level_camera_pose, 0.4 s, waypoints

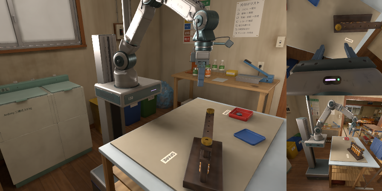R 227 185 678, 0 100 0, -33 0 -94, 66. Base. Camera 489, -1 33 94, 100 4 0
R557546420500600500467500406066 B500500500

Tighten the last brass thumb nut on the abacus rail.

done
